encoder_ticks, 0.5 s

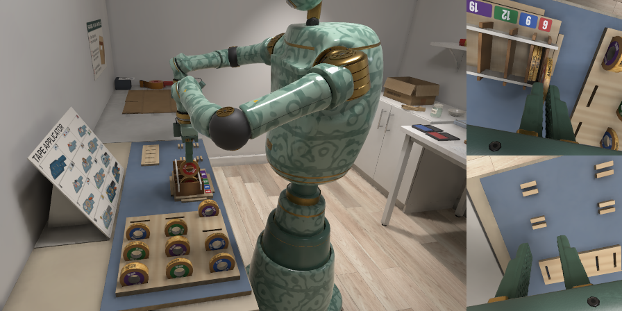R joints 65 66 -67 106 112 -109 71, 430 -365 175, -1 -1 -100, -4 100 -1, 30. L joints 75 19 -82 100 111 -116 121, 421 41 166, 0 1 -100, -5 100 1, 5. Torso joints 382. Base. Camera 448 947 602, -17 -89 -43, -99 17 4
2785,2801,1290,3258,3327,809,2851,30,2904,2265,1113,3187,3308,724,3425,5,382,0,0,2048

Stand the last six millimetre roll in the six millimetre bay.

2785,2802,1290,3258,3327,810,2851,30,2893,2259,1112,3178,3290,733,3417,6,382,0,0,2048
